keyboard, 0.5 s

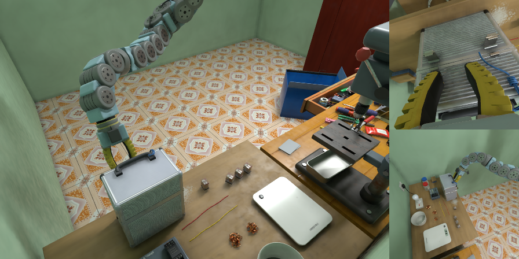R -222 580 501, 30 84 -44, 83 0 56, 38. Base. Camera 768, -1 65 76, 100 1 0

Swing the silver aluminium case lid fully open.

> d15 r44 s23 k3 l2 x1
